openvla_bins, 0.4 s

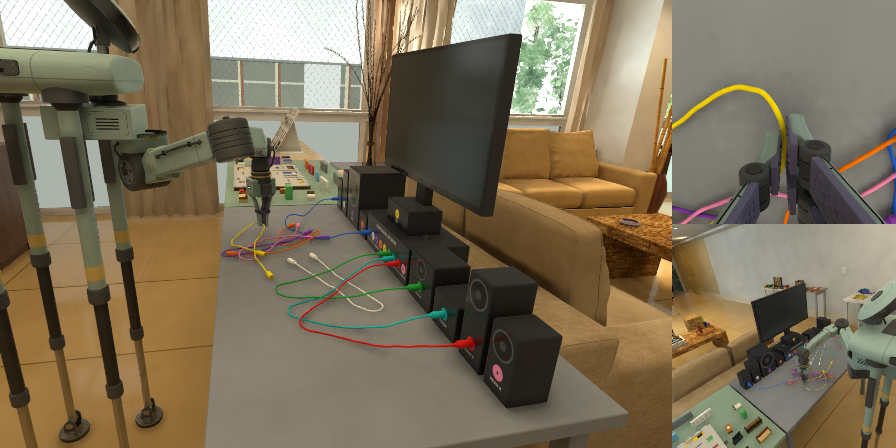R -252 -12 1399, -3 95 32, 80 -16 57, 2. Base. Camera 487, 4 -95 -32

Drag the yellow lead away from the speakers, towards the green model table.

110 57 113 130 67 107 0 128 128 128
